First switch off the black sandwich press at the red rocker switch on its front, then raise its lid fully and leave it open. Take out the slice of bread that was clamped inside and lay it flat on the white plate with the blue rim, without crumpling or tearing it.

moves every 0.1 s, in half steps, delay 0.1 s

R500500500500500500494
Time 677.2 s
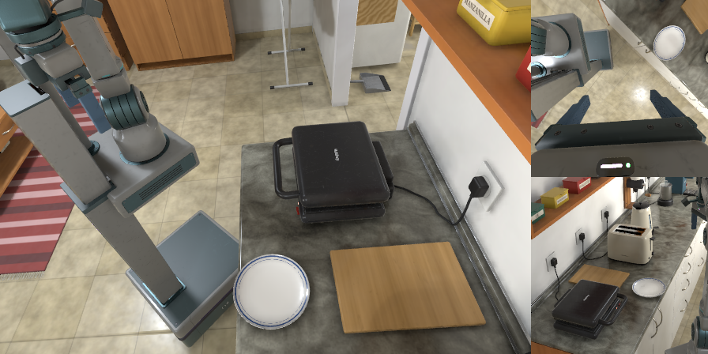C548 R416582367500600500572501431110e387540448

R507512502504506499500
R520530505510516500490
R535552510516528498500
R548570513522536497490
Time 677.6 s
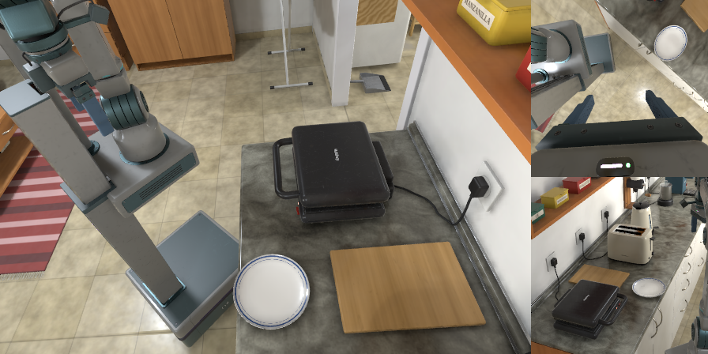C548 R420587368501600506564504424094e388540446

R553580516526542496500
R555582515528544495490
R555582515528544497500
R555582515526544498490
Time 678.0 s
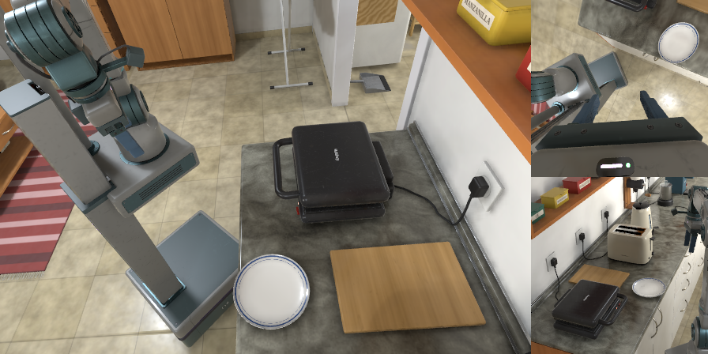C548 R431604371507597524539519410074e391541438

R557582515526544496500
R557580513526544496490
R557580513526544496500
R559580512526544496490
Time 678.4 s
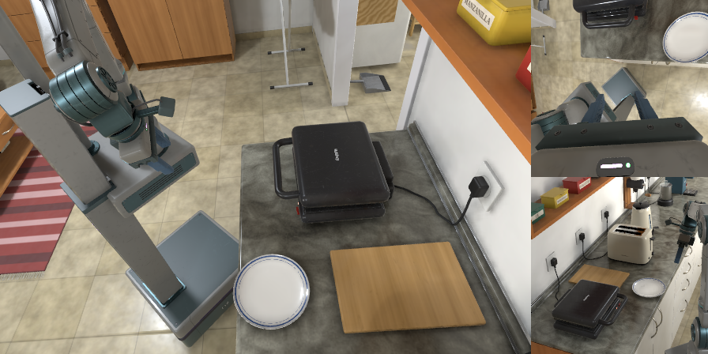C548 R442620374519591537511535407054e395543429

R559580512526544496500
R559580512528544495490e517518451
R558580510528544495500
R558580510526546496490
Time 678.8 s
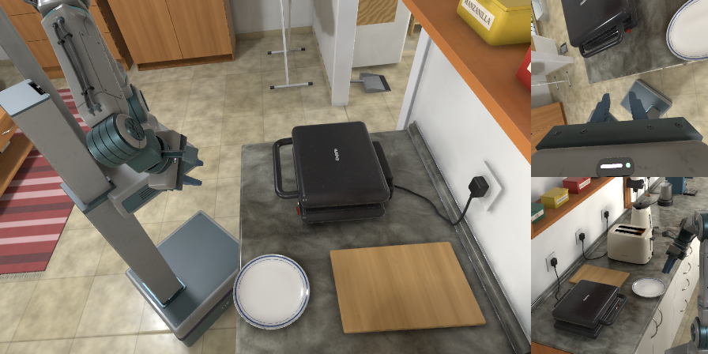C548 R454637376534582545484552416034e400547419

R558580510526544496500
R558580508526544496490
R557580506526544496500
R560578508526544496494
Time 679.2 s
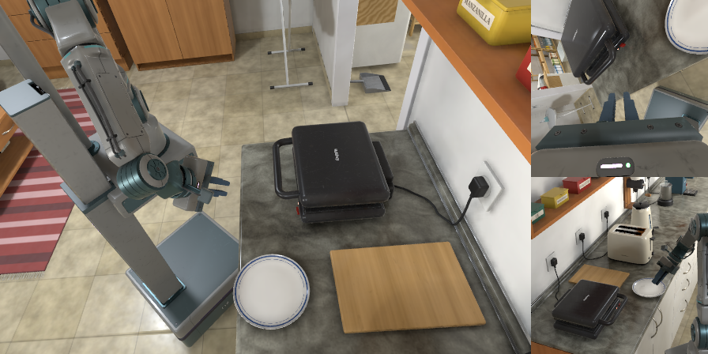C548 R466653378550573547462567436014e405552409

R562580509524544496500
R564582509524542496494
R564582511522538497500
R564578515516530496500
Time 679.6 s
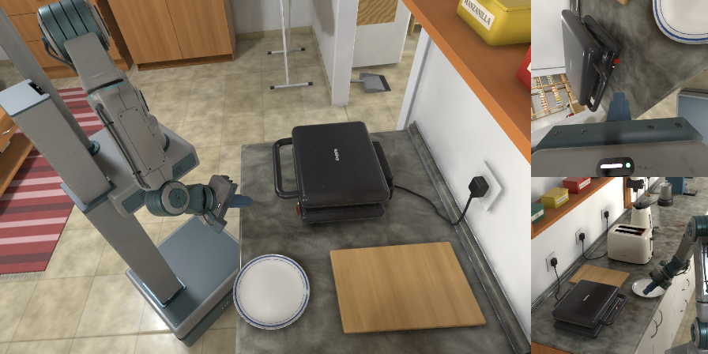C548 R477668380563565543450576459000e410558401

R563570520510518498500e530546453
R561562522504508499500
R554550518
R543540516500502498500
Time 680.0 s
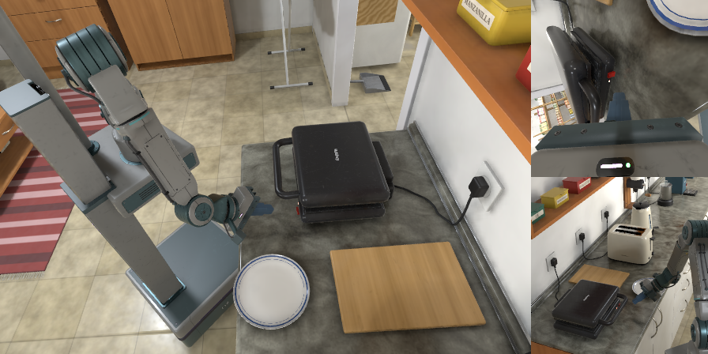C548 R491683384568562539446579470000e419570391

R528526512
R514512507
hold
hold
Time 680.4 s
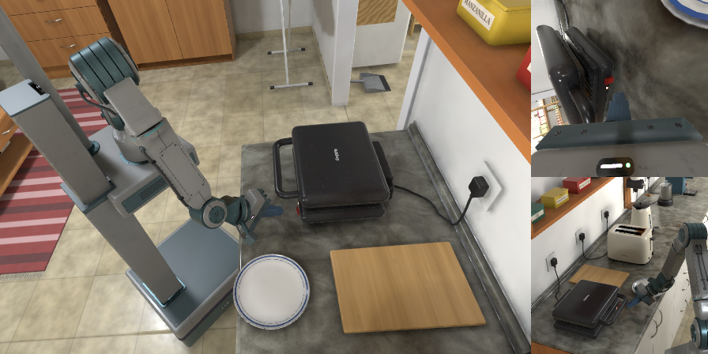C548 R494687386569561539446579470000e421573389

hold
R511504503
R525508508
R531510509
R528508505
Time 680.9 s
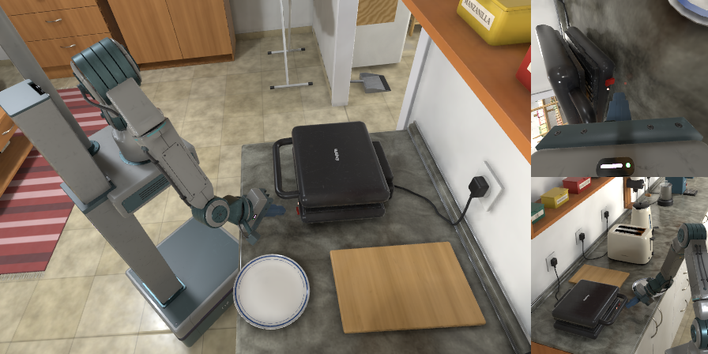C548 R497688387569561539446579470000e423574389

R525504502
R523500502
R519500501
R516500500
